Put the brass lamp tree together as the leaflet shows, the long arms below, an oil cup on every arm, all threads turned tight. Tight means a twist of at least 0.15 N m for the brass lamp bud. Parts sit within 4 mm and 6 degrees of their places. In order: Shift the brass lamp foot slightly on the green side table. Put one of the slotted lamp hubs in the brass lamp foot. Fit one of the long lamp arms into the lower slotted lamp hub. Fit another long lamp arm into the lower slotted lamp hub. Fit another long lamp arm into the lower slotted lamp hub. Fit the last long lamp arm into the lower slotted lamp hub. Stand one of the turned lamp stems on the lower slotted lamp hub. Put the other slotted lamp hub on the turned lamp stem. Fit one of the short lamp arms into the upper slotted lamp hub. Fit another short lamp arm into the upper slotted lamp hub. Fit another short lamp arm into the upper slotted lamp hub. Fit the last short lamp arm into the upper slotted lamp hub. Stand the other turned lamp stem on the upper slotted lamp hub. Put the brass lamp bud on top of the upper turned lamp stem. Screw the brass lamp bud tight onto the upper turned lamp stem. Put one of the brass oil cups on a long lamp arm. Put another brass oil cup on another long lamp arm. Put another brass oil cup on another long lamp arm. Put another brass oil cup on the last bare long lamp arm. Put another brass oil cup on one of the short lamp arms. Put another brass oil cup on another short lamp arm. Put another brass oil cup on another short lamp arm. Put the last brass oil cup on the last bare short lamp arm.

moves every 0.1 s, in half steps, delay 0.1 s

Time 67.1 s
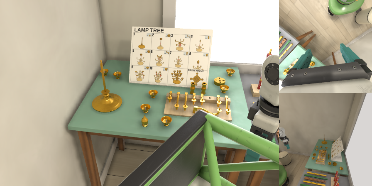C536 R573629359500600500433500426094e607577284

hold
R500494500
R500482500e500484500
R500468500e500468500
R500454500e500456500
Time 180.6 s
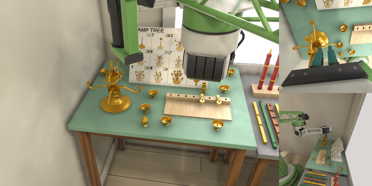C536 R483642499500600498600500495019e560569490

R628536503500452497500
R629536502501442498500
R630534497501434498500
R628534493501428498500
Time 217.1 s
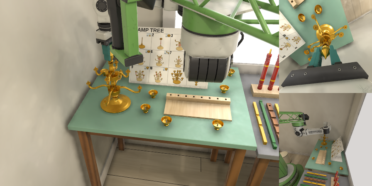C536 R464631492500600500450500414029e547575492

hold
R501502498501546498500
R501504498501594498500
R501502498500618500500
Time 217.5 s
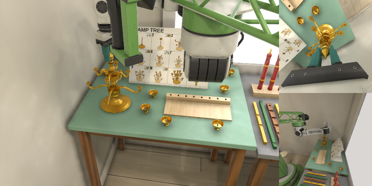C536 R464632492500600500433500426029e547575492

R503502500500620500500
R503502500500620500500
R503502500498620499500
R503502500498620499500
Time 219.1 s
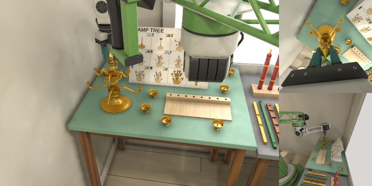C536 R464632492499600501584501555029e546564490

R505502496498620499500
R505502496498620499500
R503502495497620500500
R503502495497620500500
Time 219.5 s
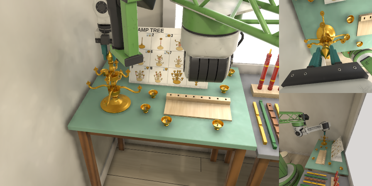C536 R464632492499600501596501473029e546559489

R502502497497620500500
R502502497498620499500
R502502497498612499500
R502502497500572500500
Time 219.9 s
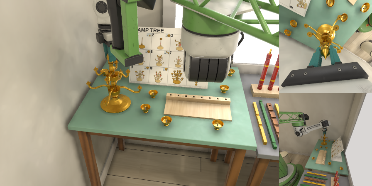C536 R464632492499600501544501410029e545553487

hold
R501502498498506499500
hold
hold
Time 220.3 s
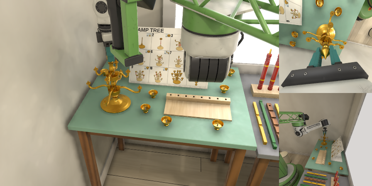C536 R464632492500600500523501403029e544551486

hold
R501502498500500500511
hold
R501500498498492499500
R501500498498452499500
R501498498500410500500
R500498500500388500500
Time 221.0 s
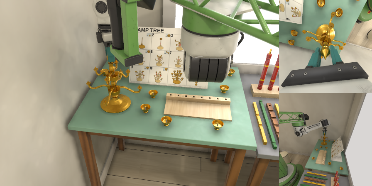C536 R464632492500600500535500407038e544552486

R501498498500382500500
R500500500500382500500
R500500500500382500500
R500500500500382500500
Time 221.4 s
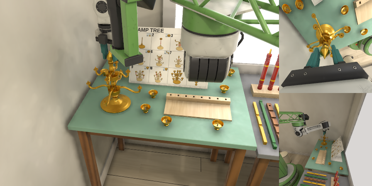C536 R464632492499600500593500462040e546557488

R501500498500382500500
R500500500500382500500
R498500499500382500500
R500500500500382500500
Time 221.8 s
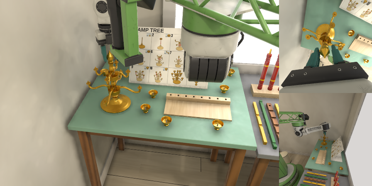C536 R464632492500600499590500545040e546562490

R501498498500382500500
R500500500500382500500
R498498499500382500500
R500500500500382500500
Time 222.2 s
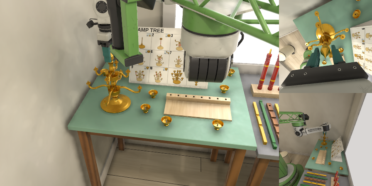C536 R464632492500600500526500597040e546566491

R500500500500382500500
R501500498500382500500
R501500498500382500500
R500498500500382500500
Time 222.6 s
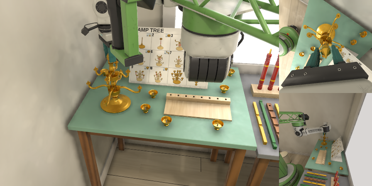C536 R464632492500600500445500583040e546570491

R500498500500384500500
R500500500500384500500
R500500500500382500500
R500500500500382500500
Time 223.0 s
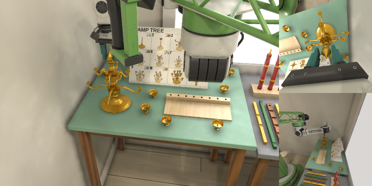C536 R464632492500600500401500515040e547572492

R500500500500382500500
R500500500500382500500
R500498500501390498500
R500498500501428498500
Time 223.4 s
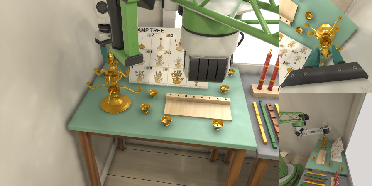C536 R464632492500600500424500435040e547575492

R501500498500472500460
R501500498
hold
hold
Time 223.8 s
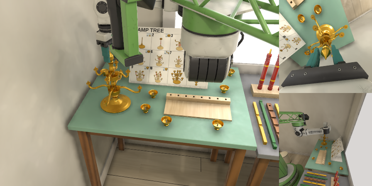C536 R464632492500600500448500415040e547575492

hold
hold
R500500500500508500500
R500502500500546500500
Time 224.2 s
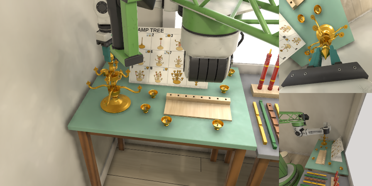C536 R464632492500600500448500415029e547575492

R500504500500590500500
R500504500500614500500
R502504501500620500500
R502504501500622500500
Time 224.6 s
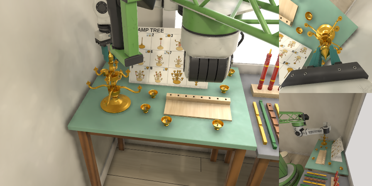C536 R464632491500600500412500453029e547574492

R502504501500622500500e500498500
R503504502500620500500
R503504502500620500500
R504504501500622500500
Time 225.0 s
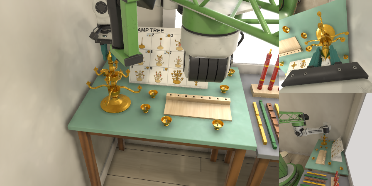C536 R464632491500600500407500536029e546572492

R506504502500622500500
R507504500500622500500
R507504500500620497500
R507504500500620497500
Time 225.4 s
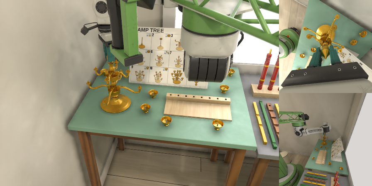C536 R463632492499600500467500594029e547570491

R508504499500620497500
R507504497498622499500
R508504496497622498500
R508504496497620498500
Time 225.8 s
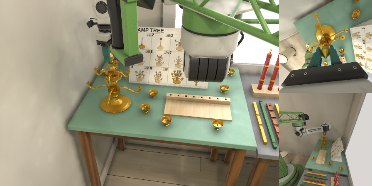C536 R463632492499600501549500587029e546566491

R506504495497620498500
R506504495498620499500
R506504495498620499500
R505504493497620500500
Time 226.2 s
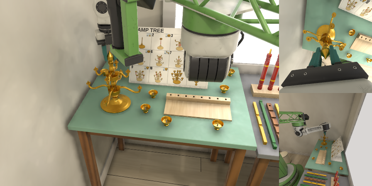C536 R464632492499600501598501519029e546562490

R503504495497620500500
R503502495497620500500
R502502494498620499500
R501502496498620499500
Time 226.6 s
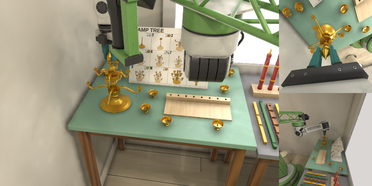C536 R464632492499600501579501438029e546557488

R501502496497614500500
R500502497499574502500
R500502497
hold
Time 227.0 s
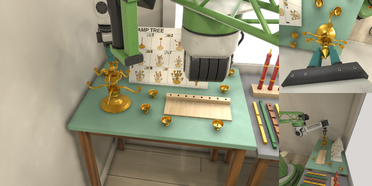C536 R464632492500600501517501401029e544552486

R500502497500500500500
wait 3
R500502497500500500511
R500500497
R500498497500492500500
R500498497498452499500
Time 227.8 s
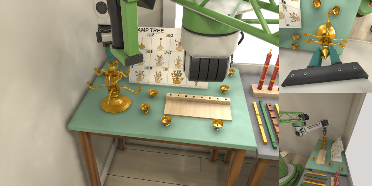C536 R464632492500600501514501401029e544552486

R500498497498408499500
R500500500500386500500
R500500500500382500500
R500500500500382500500
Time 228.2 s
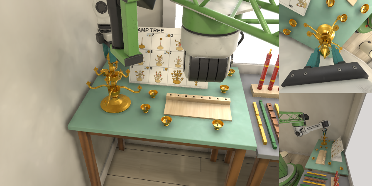C536 R464632492500600500563500422040e545555488

R500500500500382500500
R501500498500382500500
R501500498500382500500
R500498500500382500500
